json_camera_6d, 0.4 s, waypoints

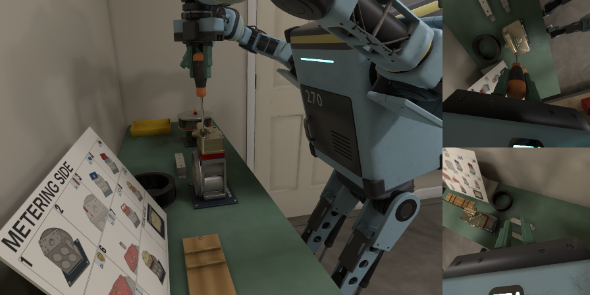R -121 -288 973, -44 88 -16, -70 -23 68, 20. L -52 -184 694, 2 94 35, 90 14 -41, 29. Base. Camera 1276, -3 -94 -35
{"right": {"position": [-0.121, -0.288, 0.973], "rotation": [-0.562, -0.406, -0.721, -0.701, -0.229, 0.675], "gripper": 0.020}, "left": {"position": [-0.052, -0.184, 0.694], "rotation": [0.435, -0.320, 0.842, 0.900, 0.136, -0.414], "gripper": 0.029}, "base": [0.000, 0.000, 0.000]}

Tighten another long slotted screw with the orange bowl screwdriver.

{"right": {"position": [-0.121, -0.288, 0.973], "rotation": [-0.562, -0.406, -0.721, -0.701, -0.229, 0.675], "gripper": 0.020}, "left": {"position": [-0.051, -0.183, 0.696], "rotation": [0.708, -0.262, 0.656, 0.706, 0.230, -0.670], "gripper": 0.011}, "base": [0.000, 0.000, 0.000]}
